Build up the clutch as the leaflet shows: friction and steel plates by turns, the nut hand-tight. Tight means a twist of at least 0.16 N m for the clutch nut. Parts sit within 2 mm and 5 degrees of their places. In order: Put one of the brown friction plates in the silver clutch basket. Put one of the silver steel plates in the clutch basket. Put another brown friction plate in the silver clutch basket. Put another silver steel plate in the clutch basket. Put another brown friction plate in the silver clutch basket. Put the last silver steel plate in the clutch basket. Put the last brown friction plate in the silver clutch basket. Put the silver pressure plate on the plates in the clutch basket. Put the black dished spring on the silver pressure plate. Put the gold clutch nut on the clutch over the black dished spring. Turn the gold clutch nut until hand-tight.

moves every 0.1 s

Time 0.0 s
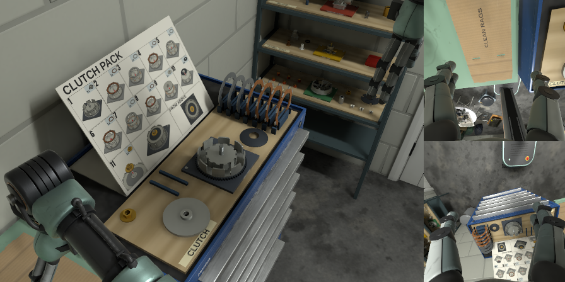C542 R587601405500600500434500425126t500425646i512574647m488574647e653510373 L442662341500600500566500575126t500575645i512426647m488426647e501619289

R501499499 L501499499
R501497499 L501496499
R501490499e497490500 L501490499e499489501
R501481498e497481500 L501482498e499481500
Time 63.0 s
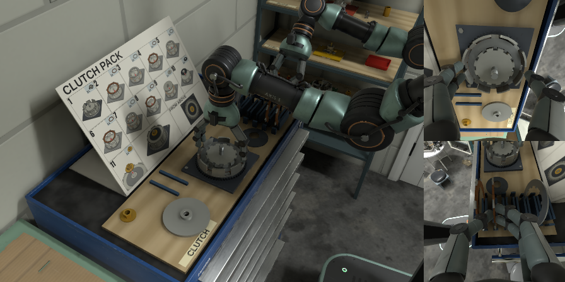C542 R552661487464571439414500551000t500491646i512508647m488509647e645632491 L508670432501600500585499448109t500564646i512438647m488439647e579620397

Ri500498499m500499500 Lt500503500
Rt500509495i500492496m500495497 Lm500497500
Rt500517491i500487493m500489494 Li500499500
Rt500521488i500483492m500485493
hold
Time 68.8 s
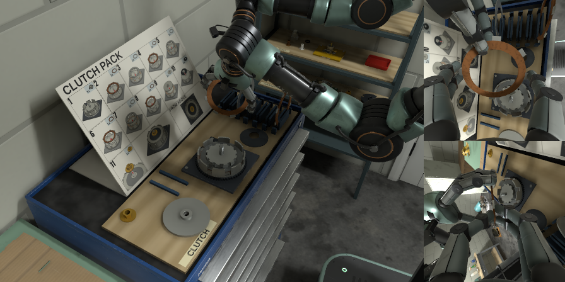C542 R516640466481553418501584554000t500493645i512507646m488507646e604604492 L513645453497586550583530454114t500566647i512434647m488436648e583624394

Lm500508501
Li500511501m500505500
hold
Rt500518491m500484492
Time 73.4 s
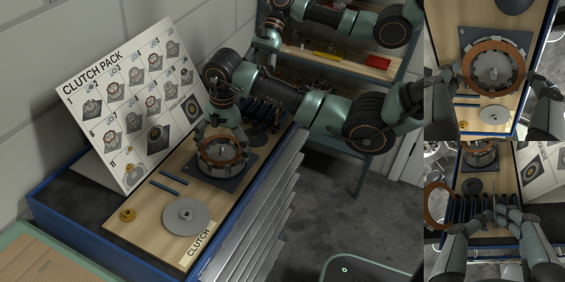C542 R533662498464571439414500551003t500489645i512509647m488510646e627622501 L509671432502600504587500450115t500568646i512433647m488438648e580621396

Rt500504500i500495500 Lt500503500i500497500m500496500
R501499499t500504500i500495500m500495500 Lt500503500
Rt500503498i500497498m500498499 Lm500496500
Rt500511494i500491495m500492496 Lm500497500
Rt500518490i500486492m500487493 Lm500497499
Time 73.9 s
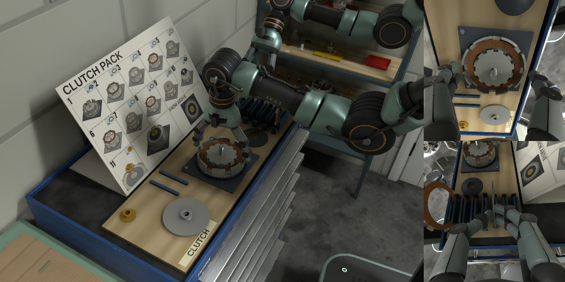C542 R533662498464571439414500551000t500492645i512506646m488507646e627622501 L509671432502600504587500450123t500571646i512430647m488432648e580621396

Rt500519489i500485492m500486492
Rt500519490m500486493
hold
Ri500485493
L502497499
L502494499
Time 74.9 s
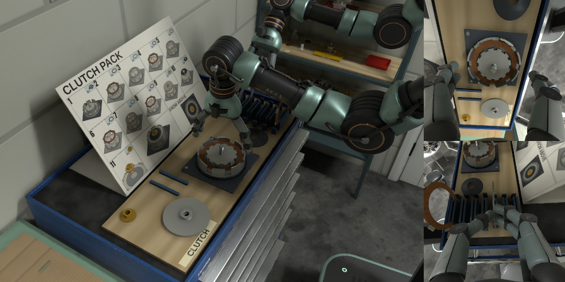C542 R533661498464571439414500551000t500493644i512506646m488506646e627622501 L509662432502600506587501450124t500571646i512430647m488430647e579621396

R498481494496500502500 L501480498508501501500
R495478488493500504500 L501481498510501501500t500499500
R491475482488500507500 L502481498511501500500t500496501i500502501m500503501
R488473477485500509500 L501481498511501500500t500498500i500502500m500502500
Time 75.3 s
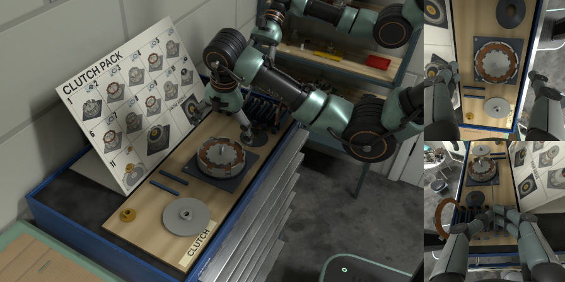C542 R530652494460562432414500551000t500493644i512506646m488506646e626622501 L509654432501598519586509450122t500570646i512431647m488431647e578622390

R487474475483500509500 L501482498511501501500t500497501i500503501m500503501
R487475475483501508500 L501482499511501501500t500493501i500506501m500506501
R489480477485502503500 L502481500511501501500t500500499i500499500m500501500
R492487481487504496500 L502481502511501501500t500497500i500502500m500503500
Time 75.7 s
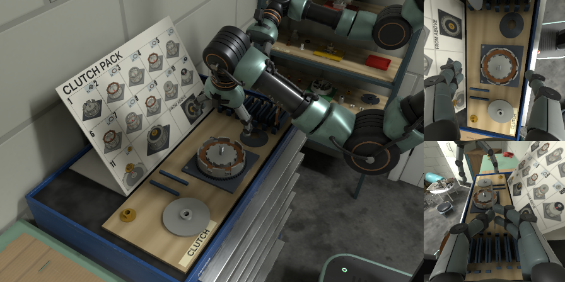C542 R524642484454541421414504552000t500493644i512506646m488506646e625622498 L509647432500594534585518451112t500565647i512435648m488436648e577623383

R495492484490506487500 L503481506511501501500t500505499i500497499m500496499
R497495487492507480500 L504481508511501500500i500498499
R496495487493508475500 L505482510511501500500t500503499
R496497488493508473500 L504486510509501501500
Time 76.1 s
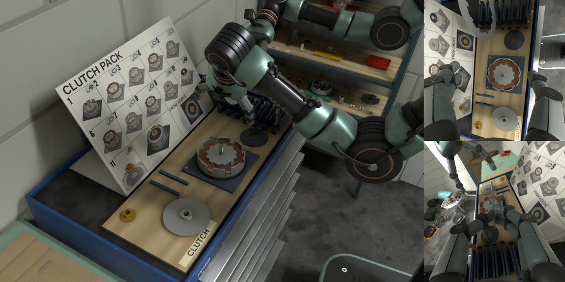C542 R522640478457542420424531557000t500493644i512506646m488506646e621620495 L510639435500588548584526453120t500569646i512432647m488432647e576623379

R495496487493508472500 L505490511507501501500
R496497488494508473500 L505493511504501500500
R495497488494508472500 L505496512502500500500
R495498488493508472500 L505498513501500500500
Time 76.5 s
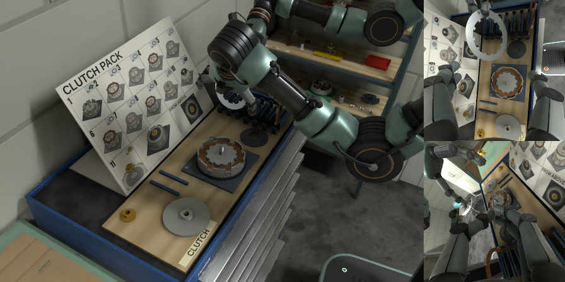C542 R519640472467550420450563560000t500493644i512506646m488506646e614616492 L511636440500584554584529454120t500569646i512432647m488432647e577623380

R495498488493508472500 L505499512
R495498488494508473500 L505499512
R495498489494508476500 L504499511
R497499491495506480500 L504499509
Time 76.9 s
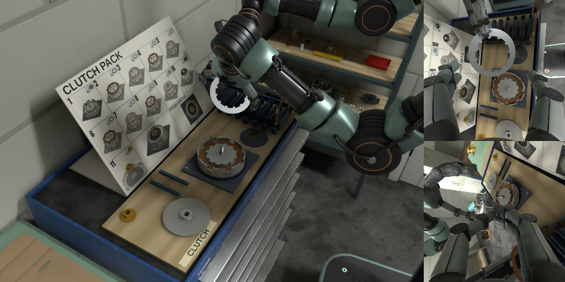C542 R517639467477553418485581557000t500493644i512506646m488506646e607608492 L513636445500584554584529454120t500569646i512432647m488432647e578623385

R498499493496504485500 L503499506
R499499496498503491500 L503499504
R501499498
hold
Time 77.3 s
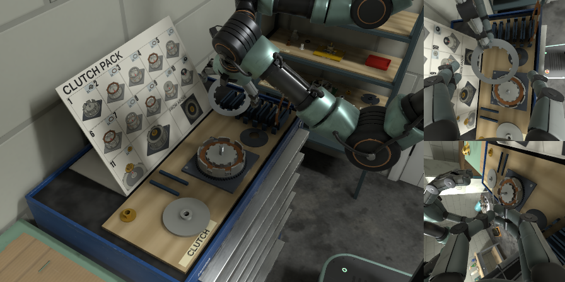C542 R516640466482553417501584554000t500493644i512506646m488506646e604604492 L513637447500584554584529454120t500569646i512432647m488432647e579623387

R502498500500500500500
hold
hold
R502499500 L501499500
hold
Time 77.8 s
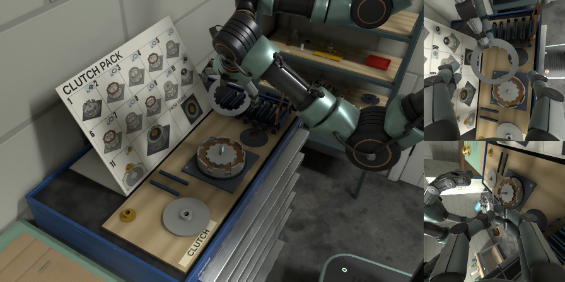C542 R516640466482553417501584554000t500493644i512506646m488506646e603604492 L513637447500584554584529454120t500569646i512432647m488432647e579623387

L501500501500499500500
L502503503500496498500
Ri500484492 L502509507499492495500
L502515511498487493500
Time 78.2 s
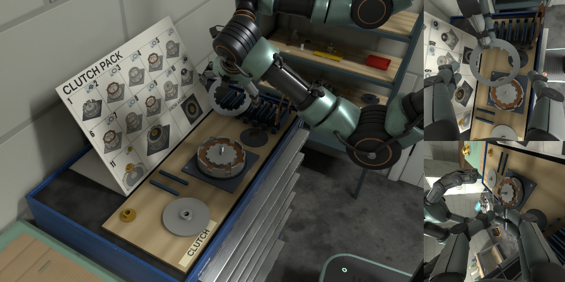C542 R516640465482553417501584554000t500493644i512506646m488506646e604604492 L513639449500585553589525461120t500569646i512432647m488432647e580623388

L502517512498486492500
L502515510498487493500
L502509507499491495500
L502504503
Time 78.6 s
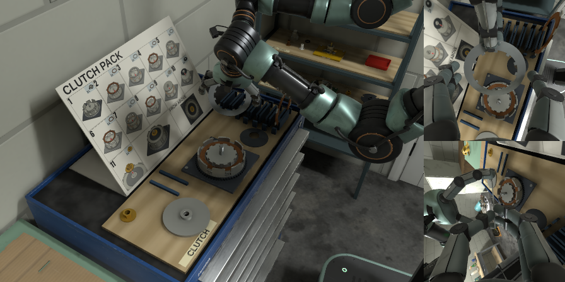C542 R516640466482553417501584554000t500493644i512506646m488506646e604604492 L514645453499586551596516475120t500569646i512432647m488432647e582624393

hold
hold
Lt500496500i500503500m500504500
Lt500488500i500511500m500512500
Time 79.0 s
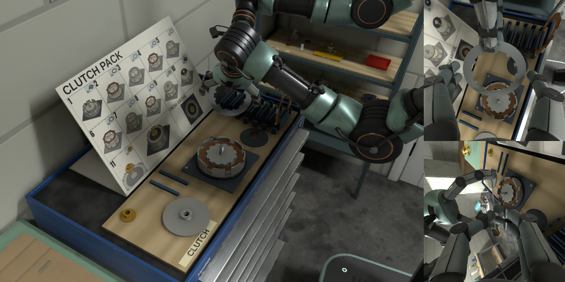C542 R516640466482553417501584554000t500493644i512506646m488506646e604604492 L514645453499586551596516475115t500566646i512434647m488435647e583624393

Li500511500
Lt500492500i500511500m500510500
Lt500502501i500498500m500500501
Lt500497502i500501501m500503501
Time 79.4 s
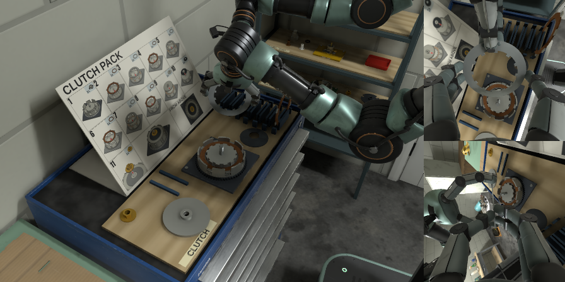C542 R516640466482553417501584554000t500493644i512506646m488506646e604604492 L514645453499586551596516475106t500563646i512439647m488440647e583624393

Lt500491503i500505502m500506502
Li500507501
Lt500489501i500509501m500510501
hold
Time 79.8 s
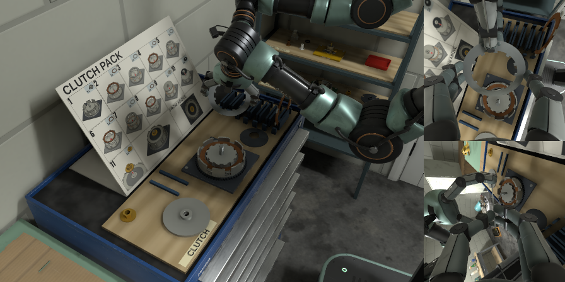C542 R516640466482553417501584554000t500493644i512506646m488506646e604604492 L514645453499586551596516475103t500561647i512441647m488441647e583624393

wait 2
Rt500514493i500488494m500490495
Rt500505498i500496498m500496499
Rt500499500i500501500m500501500
Rt500498500i500502500m500502500
Rt500497500i500503500m500503500
Rt500496500i500504500m500504500
Rt500495500i500505500m500504500
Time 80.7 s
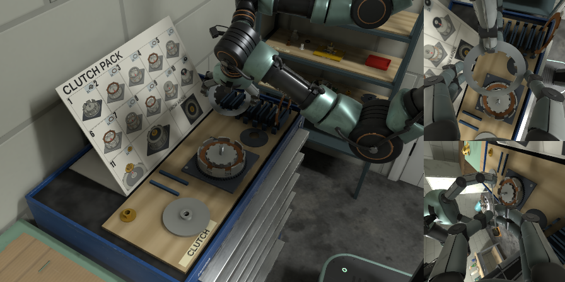C542 R516640466482553417501584554004t500489645i512510646m488510646e604604492 L514645453499586551596516475103t500561646i512441647m488441647e583624393

hold
Ri500503500m500502500
hold
hold
R502498500m500501500
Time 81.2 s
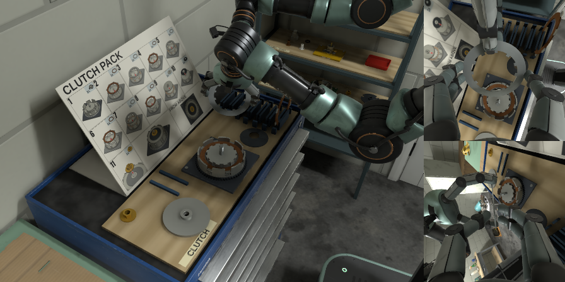C542 R516640466482553417501584554011t500485645i512514647m488513646e604604492 L514645453499586551596516475103t500561646i512441647m488441647e583624393

R503496503
R508492512
R514490521501499501500
R523494521503497505500 L501499499499500500500
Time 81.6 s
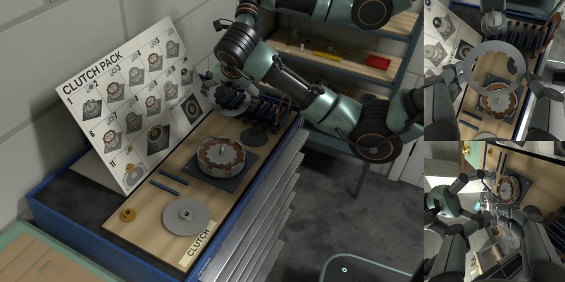C542 R519637471482554418499584555011t500485645i512514647m488514646e605606494 L514645453499586551596516475103t500561646i512441647m488441647e583624393

R532499517505493510500 L501501497497501500500
R540504515509489516500 L499505491493503501500
R544506515512486521500 L498510485488505501500
R546508514514484524500 L495515478483508501500
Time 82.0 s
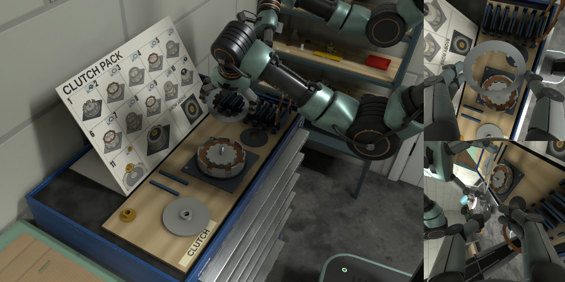C542 R535639478480561423470571564012t500485645i512514647m488514646e618618494 L513649448501592540594513468103t500561646i512441647m488441647e581623394

R545508514515483525500 L494519473480509501500
R545508515515483525500 L493521471479509502500
R544508515514483525500 L494521472479509502500
R541511513514483525500 L495521476481509502500
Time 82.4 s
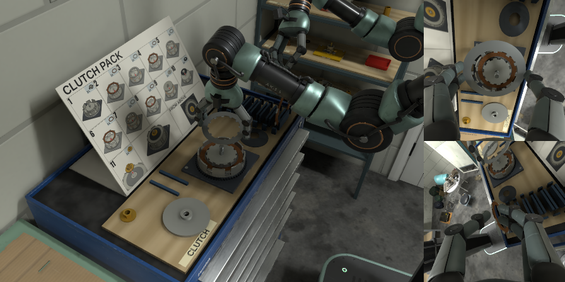C542 R554643485473568432434538564012t500485645i512514647m488514646e636628494 L509659436503599511588503453103t500561646i512441647m488442647e578620396

R533515510514483525500 L497520483486507502500
R522522506513485522500 L499520490491504501500
R512528503511488519500 L500519495
R505524500507492513500 L500514498
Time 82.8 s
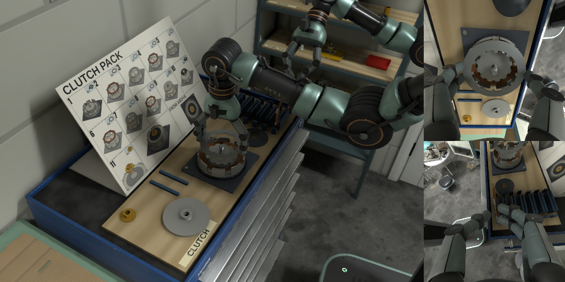C542 R562653487465571438416505553012t500485645i512514647m488514646e652633494 L508667432502600500586498449103t500561646i512441647m488442647e578620398

R502515499504495507500 L500509498
R501507499 L501504499
hold
hold
hold
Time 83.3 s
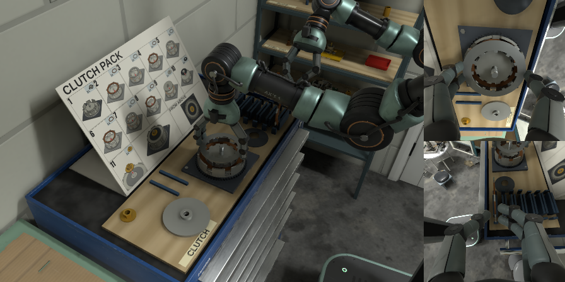C542 R562656487464571439414500551012t500485645i512514647m488514646e654634493 L508669432502600500586499449103t500561646i512441647m488442647e579620397

hold
R499501497 L500500499
R498504495 L500502499
R496508492 L500503499
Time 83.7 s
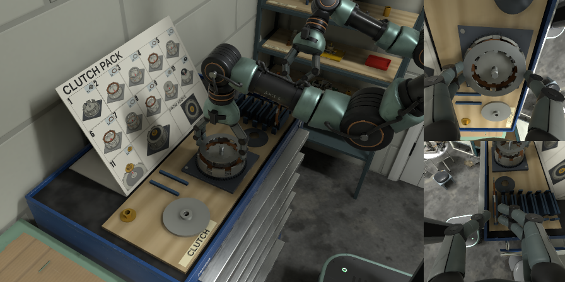C542 R561657486464571439414500551012t500485645i512514647m488514646e654634492 L508670432502600500586499449103t500561646i512441647m488442647e579620397

R494510489501500501500 L501503499
R495509490 L501502499
R497506492t500503500i500496500m500497500 Lt500492501i500506501m500506501
Ri500495500m500496500 Lt500497500i500502500m500502500
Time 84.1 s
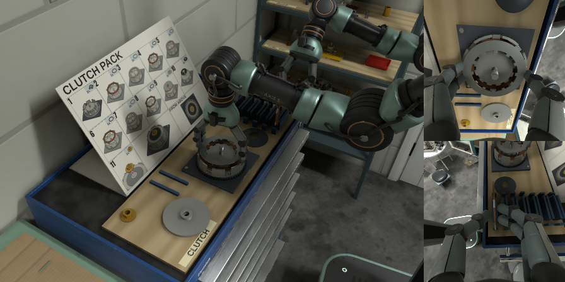C542 R558661483464571439414499551009t500487645i512512647m488513646e652634487 L508671432502600500586499449103t500561646i512441647m488441647e579620397

Rt500504500i500495500m500496500 Lt500501500i500499500m500499500
Rt500504501i500495500m500496500 Lt500502500i500498500m500498500
Ri500495500m500496500 Lt500503500i500497500m500497500
Rt500504500i500495500m500496500 Lt500503500i500496500m500496500
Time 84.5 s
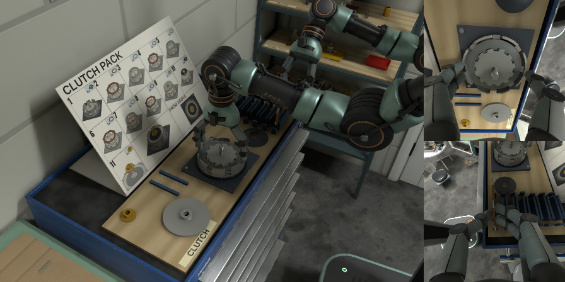C542 R559661483464571440414499551001t500490646i512508647m488508646e652634487 L508671432502600500586499449109t500565646i512438647m488439647e579620397

Rt500500499i500500499m500495500
Rt500506498i500496498m500497499 Lm500497500
Rt500514494i500490495m500492496 Li500498500
Rt500521489i500485493m500487493
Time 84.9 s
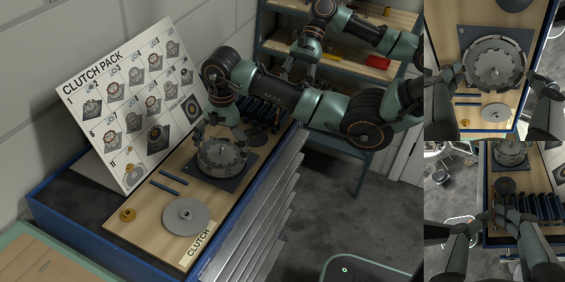C542 R558661483464571440414499551000t500492645i512507646m488507646e652634487 L508671432502600500586499449114t500566646i512435647m488435647e579620397

Rt500521488i500483492m500485492
Rt500520489
Ri500483492m500485492
L501497499
L501493499
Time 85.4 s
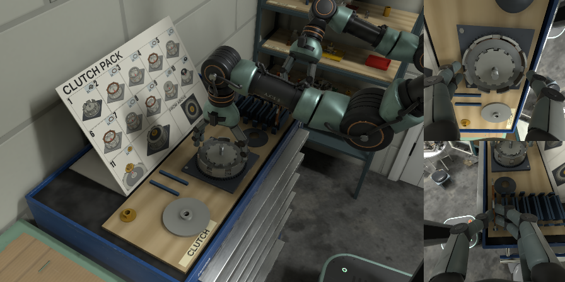C542 R558661483463571440414499551000t500492645i512507646m488507646e652634487 L508670432502600500586499449115t500566646i512434647m488435647e579620397

L501484500t500500499
L501475500501500500500
R501492499 L501473499503500500500
R500485498499500500500 L502477498506500500500i500500499
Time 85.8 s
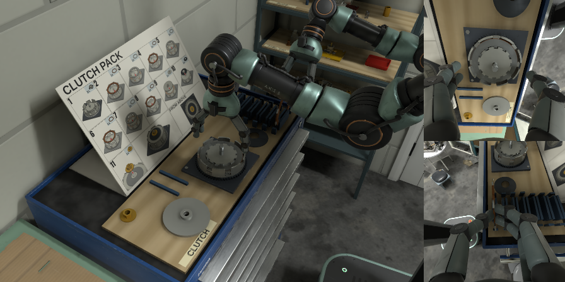C542 R559660483464571440414499551000t500492645i512507646m488507646e652634487 L508662432501600502586500449115t500566645i512434647m488435647e578620397

R498480494496500502500 L502480498508501500500
R495479489492500505500 L501481498510501500500t500505500i500495499m500495499
R491475482488500507500 L501481498512501501500t500507500i500493500m500493499
R488473477485500509500 L501482498512501501500
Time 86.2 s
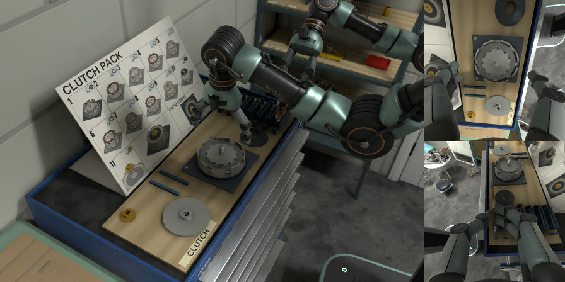C542 R556652478460562433414500551000t500492645i512507646m488507646e651634487 L508654432501599516585507448123t500571645i512430646m488431646e577621392

R486473474483500510500 L501481498512501500500m500497500
R486476477484501508500 L501481498512500500500
R486481483485502502500 L502481500512500501500
R486487491487504495500 L502481503512501501500
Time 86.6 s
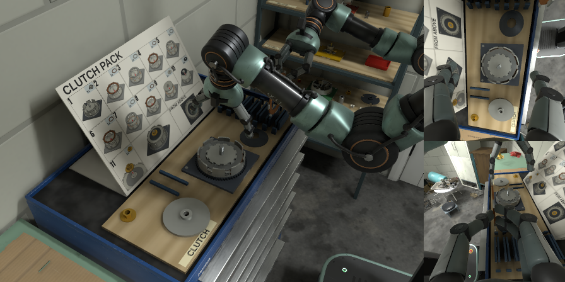C542 R550641469454542422415503552000t500492645i512507646m488507646e648633483 L508647432500595532585517450126t500573645i512428646m488428646e576622384

R485493500490506487500 L503481507512501500500
R485496506492507480500 L504483509511501500500
R484497508493508475500 L505484510511501501500
R482497508493508473500 L505485511510501501500
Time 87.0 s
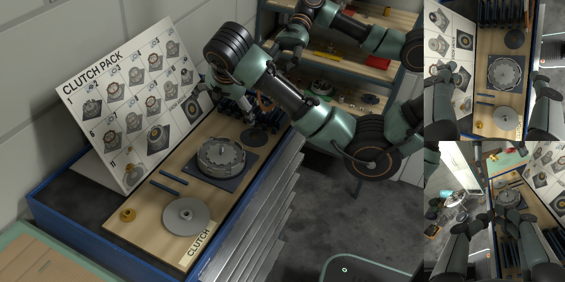C542 R543639470457543421425531558000t500492645i512507646m488507646e640631486 L509640436500588547584526452126t500573645i512428647m488428646e575622380

R480497505493508472500 L505489511508500500500
R478497501493508472500 L504493511505500500500
R475499497494508473500 L505497512
R472499493494508473500 L505497512
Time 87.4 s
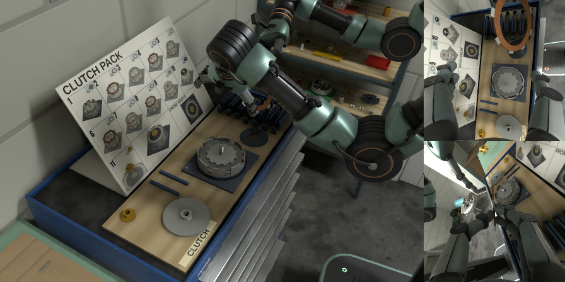C542 R535639471465549420447560560000t500492645i512507646m488507646e626624489 L511637440500584554584529454126t500573645i512428647m488428646e576623381

R472499491494509473500 L505498512
R472498491494509473500 L505499512
R474499492494507476500 L505500510
R476499492495506480500 L504499509
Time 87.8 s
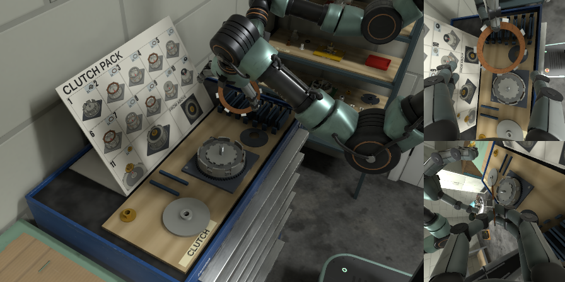C542 R521639467478553418485581556000t500492645i512507646m488507646e610612491 L512636446500584554584529454126t500573645i512428647m488428646e578623386

R483500494497505486500 L503499507
R490499497498503491500 L503498505
R497499499499502496500 L503499502
hold
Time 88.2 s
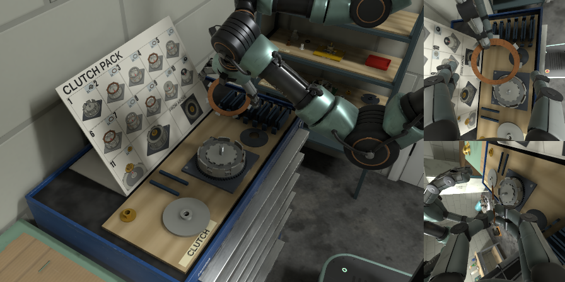C542 R515640466482553417501585553000t500492645i512507646m488507646e603604493 L513636448500584554584529454126t500573645i512428647m488428646e579623388

hold
hold
hold
hold
R502499500
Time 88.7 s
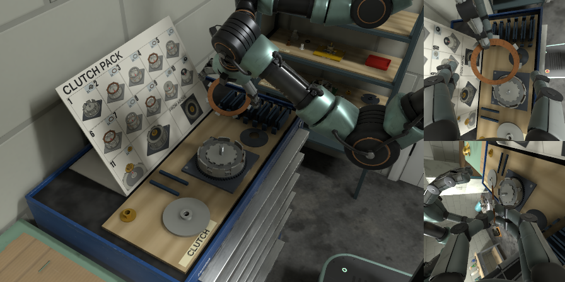C542 R515640466482553417501584554000t500492645i512507646m488507646e603604493 L513637448500584554584529454126t500573645i512428647m488428646e579623388

hold
hold
L502502502
L502506504
L502512508499499500500
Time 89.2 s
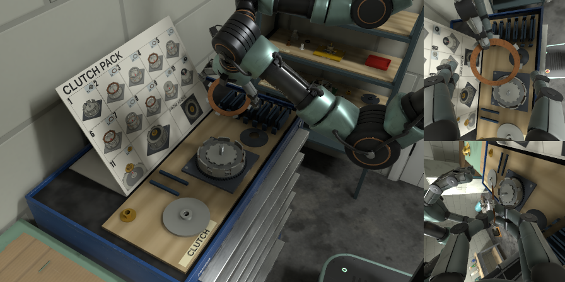C542 R516640466481553417501584554000t500492645i512507646m488507646e604604493 L513638448500584554584529454126t500573645i512428647m488428646e579623388

L502516511499498500500
L502516512
L503512509499499501500
L502507505
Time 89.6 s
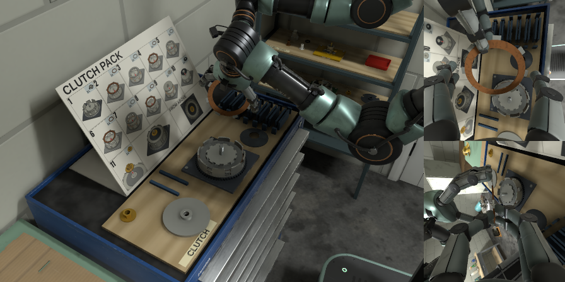C542 R516640466481553417501584554000t500492645i512507646m488507646e604604493 L513644453499585553585529455126t500573645i512428647m488428646e582624392

hold
hold
hold
R502499500 Lt500490500i500509500m500509500
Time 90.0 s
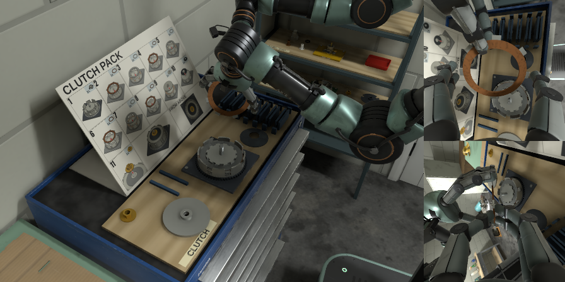C542 R516640466481553417501584554000t500492645i512507646m488507646e604604493 L513645453498585552585529455126t500573645i512428647m488428646e583624393

Lt500486500i500512500m500513500
Lt500488500i500511500m500512500
Lt500501501i500501500m500499500
Lt500496503i500505502m500499501
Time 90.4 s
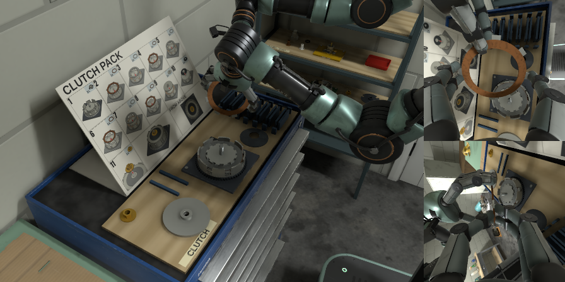C542 R516640466481553417501584554000t500492645i512506646m488507646e604604493 L513645453498585552585529455115t500567644i512434646m488438646e583624393

Lt500491504i500509503m500502502
Lt500488503i500511503m500507502
hold
Lt500488502i500512502m500507501
Lm500505500
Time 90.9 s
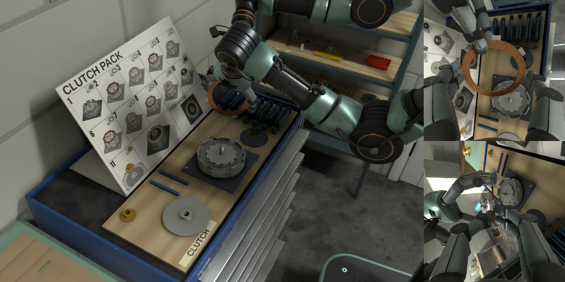C542 R516640466481553417501584554000t500492645i512506646m488507646e604604493 L513645453498585552585529455113t500566646i512435647m488439648e583624393

hold
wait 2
Rt500510495i500491496m500492496
Rt500499500i500499500m500499500
Rt500498500i500501500m500501500
